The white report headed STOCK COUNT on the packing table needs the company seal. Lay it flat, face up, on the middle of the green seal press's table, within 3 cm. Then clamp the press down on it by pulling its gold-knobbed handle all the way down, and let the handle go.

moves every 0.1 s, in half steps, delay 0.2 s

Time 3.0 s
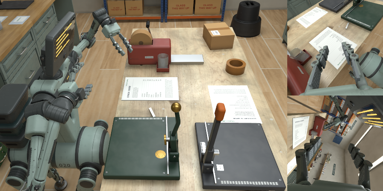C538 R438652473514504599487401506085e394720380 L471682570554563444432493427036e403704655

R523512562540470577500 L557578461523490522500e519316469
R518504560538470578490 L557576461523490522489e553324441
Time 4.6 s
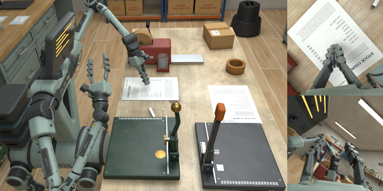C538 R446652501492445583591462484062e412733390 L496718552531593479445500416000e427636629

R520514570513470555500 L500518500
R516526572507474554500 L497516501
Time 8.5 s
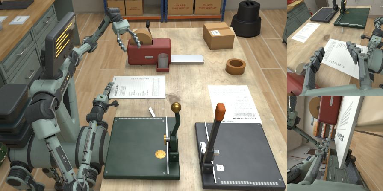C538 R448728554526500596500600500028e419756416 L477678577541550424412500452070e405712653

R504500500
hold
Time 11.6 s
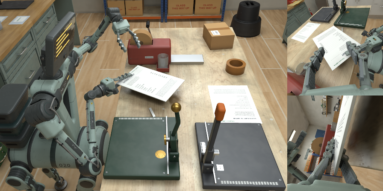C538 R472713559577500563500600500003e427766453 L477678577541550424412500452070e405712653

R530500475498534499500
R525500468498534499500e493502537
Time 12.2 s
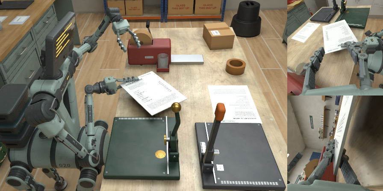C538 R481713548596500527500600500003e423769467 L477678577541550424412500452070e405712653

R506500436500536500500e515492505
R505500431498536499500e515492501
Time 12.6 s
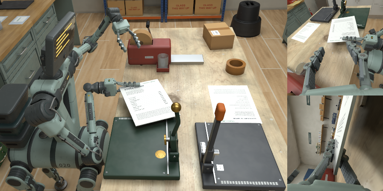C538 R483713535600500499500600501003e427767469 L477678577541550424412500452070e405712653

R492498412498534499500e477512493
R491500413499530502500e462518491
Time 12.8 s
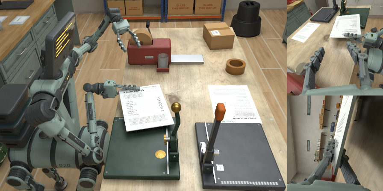C538 R483713526599500486500600501003e428766468 L477678577541550424412500452070e405712653

R497504423499520502500e448524488
R502506436499510502500e445524480
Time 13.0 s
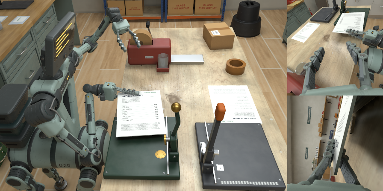C538 R481712516597500474500600501003e425768468 L477678577541550424412500452070e405712653

R505508444499504502500e447520476
R505508449501500503500e457514470
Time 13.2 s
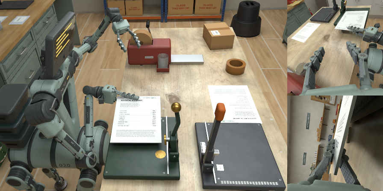C538 R481713508595501468499600502003e419770467 L477678577541550424412500452070e405712653

R505508453
R505508458499502502500
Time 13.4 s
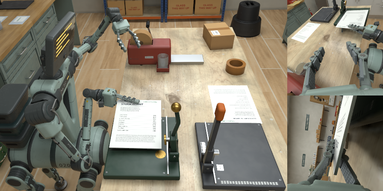C538 R482714502595503468498600502003e413772464 L477678577541550424412500452070e405712653

R503506470
R502502487
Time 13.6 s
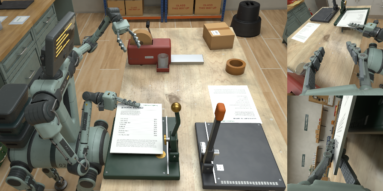C538 R483715497595503468497600503003e410773460 L477678577541550424412500452070e405712653

R501500498500500500500
hold
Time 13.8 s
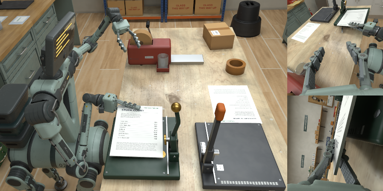C538 R483716494594504467497600503003e409774457 L477678577541550424412500452070e405712653

R500498500498500499500
R500498500498500499540
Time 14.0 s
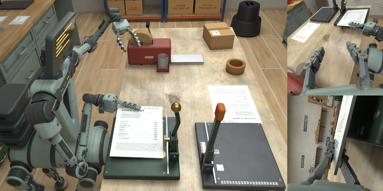C538 R483716494594504468497600504003e409774457 L477678577541550424412500452070e405712653

R500500500497500501540
R500500500497500501540
R500500500498500499540
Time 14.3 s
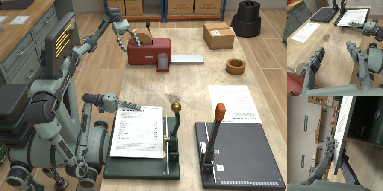C538 R483716494594504468497600504003e409774457 L477678577541550424412500452070e405712653

R500500500500500500540
R500500500500500500539
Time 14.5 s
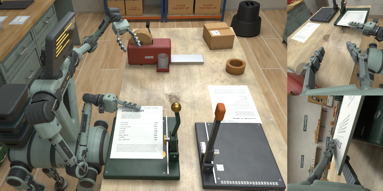C538 R483716494594504467496600503012e409774457 L477678577541550424412500452070e405712653

hold
hold
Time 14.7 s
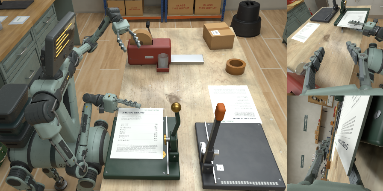C538 R483716494594504467496600503038e409774457 L477678577541550424412500452070e405712653

hold
hold
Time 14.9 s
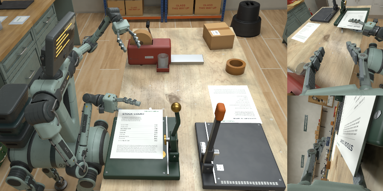C538 R483716494594504467497600503057e409774456 L477678577541550424412500452070e405712653

Re512496493
Re528490483
Re537486478
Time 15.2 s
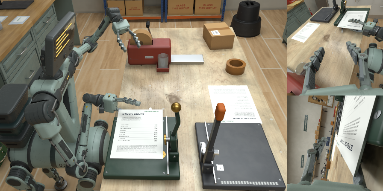C538 R483716494594504467497600503057e409774456 L477678577541550424412500452070e405712653

R501500503e536486484
R499500520e512498517
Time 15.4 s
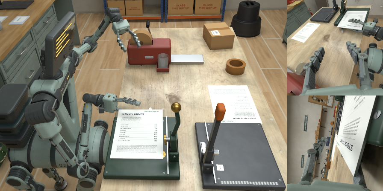C538 R483716494594504467497600503057e412773455 L477678577541550424412500452070e405712653

R499500539e484510552
R498500555e474512572
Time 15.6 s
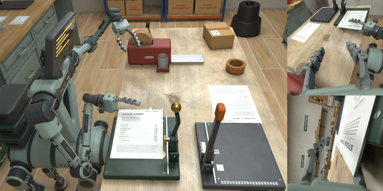C538 R483716495595504468497600503057e416771453 L477678577541550424412500452070e405712653

R499498557e503498557
R503484539e542482532
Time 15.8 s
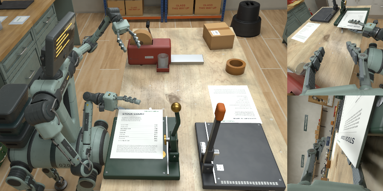C538 R483716499594504467497600503057e415772458 L477678577541550424412500452070e405712653

R510466516500496500482e556476514
R521450499497482496500e527490495
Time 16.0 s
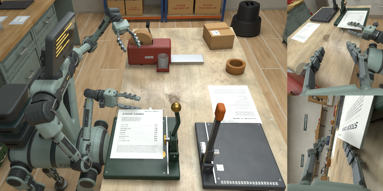C538 R483715505594504467497600503057e414772465 L477678577541550424412500452070e405712653

R531440491495466493476e509498467
R549452490496456494500e515492432
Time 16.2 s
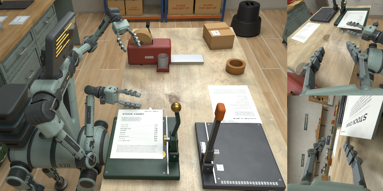C538 R484712507595504468497600503057e420770467 L477678577541550424412500452070e405712653

R566468497500450496483e521484401
R569478500500446496500e519476383
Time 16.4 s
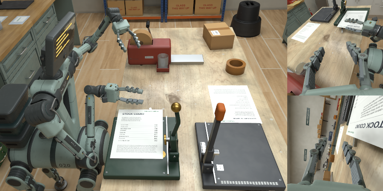C538 R487705506598501480499600500044e422769464 L477678577541550424412500452070e405712653

R562482497500446496493e514464367
R543488485501446498500e499452351
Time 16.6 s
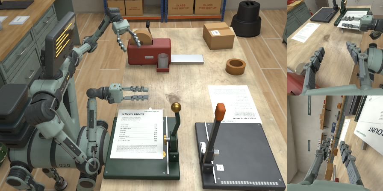C538 R495702506600500498500600500027e424768454 L477678577541550424412500452070e405712653

R522494473499446502492e479436337
R497500456496450509500e463412324
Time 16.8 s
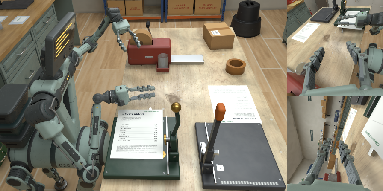C538 R502700506598499518501600500021e426764440 L477678577541550424412500452070e405712653

R479506443492456516495e448384323
R466512432485466526500e441358338
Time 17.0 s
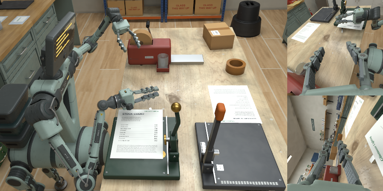C538 R505699504592500538500600500015e425758423 L477678577541550424412500452070e405712653

R460518423480476537500e438342363
R457522424475488541500e446354405
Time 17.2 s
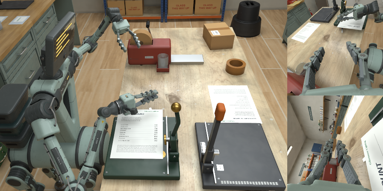C538 R503700497585507553495600496010e419745403 L477678577541550424412500452070e405712653

R459522429470498543497
R463522433468504542500
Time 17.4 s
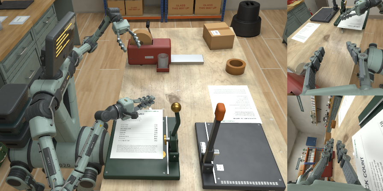C538 R498702489577522560482598488010e413728388 L477678577541550424412500452070e405712653

R469522436467506544500
R475522441467508544500
